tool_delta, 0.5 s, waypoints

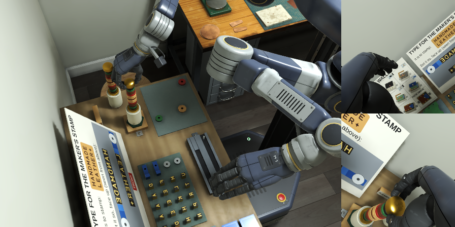R -135 940 712, 0 100 0, -95 0 -31, 28, tips 14 24 124, 24 66 125, 6 68 125, -10 42 56, -22 42 51. L 153 761 302, -25 97 -5, 95 26 18, 96, tips 15 12 123, 21 -106 124, 4 -106 125, -13 -107 122, -28 -104 102. Base. Camera 2022, 0 85 53, 100 0 0

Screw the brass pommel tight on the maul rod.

R500501501500500616485t501514496i499493498m500492497r500500500l500500500 L499500500 B500500500
